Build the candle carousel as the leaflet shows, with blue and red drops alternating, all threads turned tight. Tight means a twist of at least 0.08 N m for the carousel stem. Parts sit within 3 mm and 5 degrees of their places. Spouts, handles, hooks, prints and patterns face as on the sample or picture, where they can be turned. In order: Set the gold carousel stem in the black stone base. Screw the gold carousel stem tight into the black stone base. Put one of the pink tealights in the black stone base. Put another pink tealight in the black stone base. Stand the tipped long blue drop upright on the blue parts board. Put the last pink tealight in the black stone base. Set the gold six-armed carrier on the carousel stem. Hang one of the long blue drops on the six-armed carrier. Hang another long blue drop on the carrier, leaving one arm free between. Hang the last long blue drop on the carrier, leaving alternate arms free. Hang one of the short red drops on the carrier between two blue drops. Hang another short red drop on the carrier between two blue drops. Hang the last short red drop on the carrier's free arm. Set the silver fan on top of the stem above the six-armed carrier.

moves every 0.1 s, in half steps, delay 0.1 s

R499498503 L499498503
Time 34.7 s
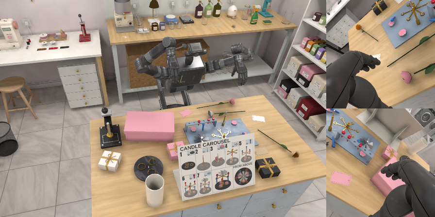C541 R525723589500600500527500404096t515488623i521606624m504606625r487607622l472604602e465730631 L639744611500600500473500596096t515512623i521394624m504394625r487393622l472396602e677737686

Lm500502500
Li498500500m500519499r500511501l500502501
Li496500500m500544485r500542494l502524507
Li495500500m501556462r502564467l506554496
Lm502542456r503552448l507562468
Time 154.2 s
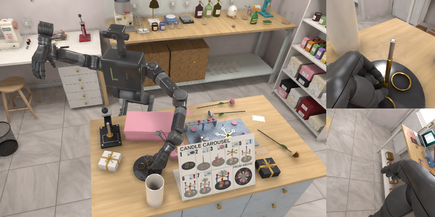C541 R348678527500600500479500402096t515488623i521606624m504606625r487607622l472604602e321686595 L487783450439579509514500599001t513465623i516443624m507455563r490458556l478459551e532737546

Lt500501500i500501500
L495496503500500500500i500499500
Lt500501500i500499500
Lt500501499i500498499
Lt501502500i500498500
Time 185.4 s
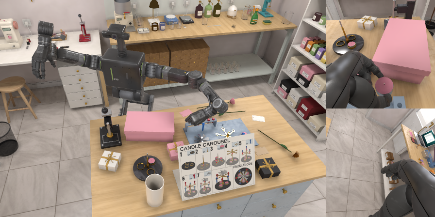C541 R348678527500600500479500402096t515488623i521606624m504606625r487607622l472604602e321686595 L546751515471584546584500554020t515479624i515430625m506456565r490458557l478458552e558719575

L410472466500466500500
L411494459501462502500
L414516452501460502500
L419530445499460503500
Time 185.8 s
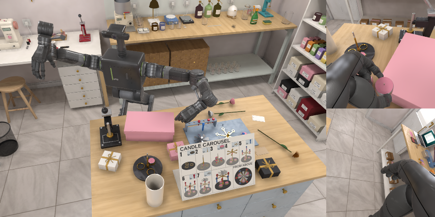C541 R348678527500600500479500402096t515488623i521606624m504606625r487607622l472604602e321686595 L528744508461584538569499572020t515479624i515430625m506456565r490458557l478458552e561720580

L427542439498462501500
L436546430500464500500e488494477
L447546420500468500500e478486457
L458544411500470500500e469482444
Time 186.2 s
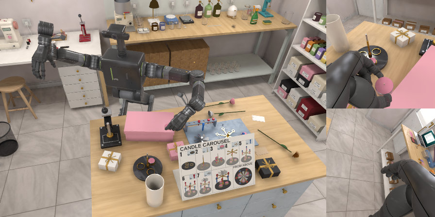C541 R348678527500600500479500402096t515488623i521606624m504606625r487607622l472604602e321686595 L512752495452584526548500588020t515479624i515430625m506456565r490458557l478458552e560720578

L463546407500470500500e462486441
L464546406500470500500
L464546406499470498500
L463544409499472498500
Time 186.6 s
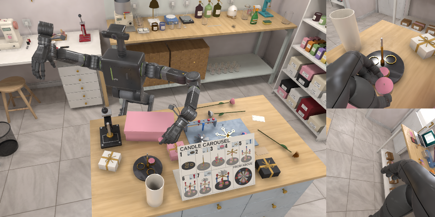C541 R348678527500600500479500402096t515488623i521606624m504606625r487607622l472604602e321686595 L504761475447583516529500596020t515479624i515430625m506456565r490458557l478458552e552718566

L463548409499472498500
L463550409500472500500
L465550412500472500500
L470550421499474498500
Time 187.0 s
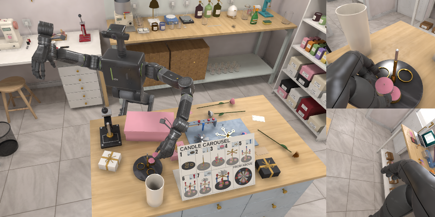C541 R348678527500600500479500402096t515488623i521606624m504606625r487607622l472604602e321686595 L496770455445583506510499600020t515479624i515430625m506456565r490458557l478458552e540720553

L477544442499480498500
L486536464499488498500
L494522485499494498500
hold
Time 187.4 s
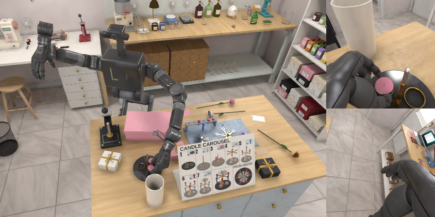C541 R348678527500600500479500402096t515488623i521606624m504606625r487607622l472604602e321686595 L491779442445584498496499600020t515479624i515430625m506456565r490458557l478458552e528725544

L501500502
hold
hold
hold
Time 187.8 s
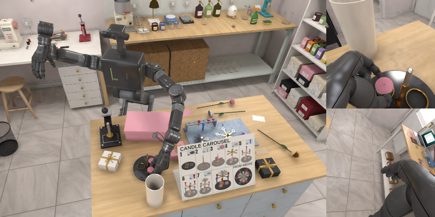C541 R348678527500600500479500402096t515488623i521606624m504606625r487607622l472604602e321686596 L491780441446584498495500600020t515479624i515430625m506456565r490458557l478458552e527726543

L499498503496498500500
L500500504494498501500
L500504504495500503500
L501508502
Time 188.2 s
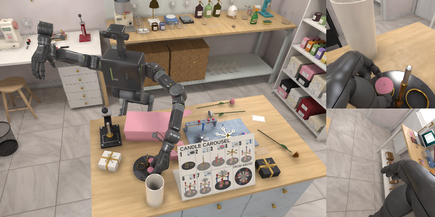C541 R348678527500600500479500402096t515488623i521606624m504606625r487607622l472604602e321686595 L491780441445583495494502600020t515479624i515430625m506456565r490458557l478458552e529726544

L501512502
L498510501
L499506503
Lt501493499r500499500
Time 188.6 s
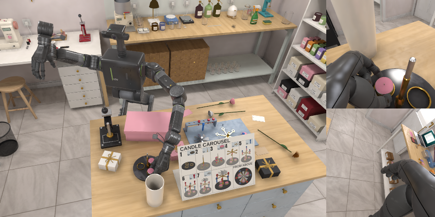C541 R348678527500600500479500402096t515488623i521606624m504606625r487607622l472604602e321686595 L491783441444583495494503600020t515479624i515430625m506456565r490458557l478458552e529728544

hold
hold
Lt501495499i500505499
L499498503500498500500t500498500i500502500
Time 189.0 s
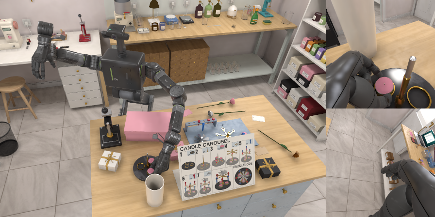C541 R348678527500600500479500402096t515488623i521606624m504606625r487607622l472604602e321686595 L491783441445583495494503600020t516479624i515430625m506456565r490457557l478458552e529728544

Lt499500500i500499500
Lt499501500i500499500
Lt499502500i500498500
L498496501t500503500i501498500
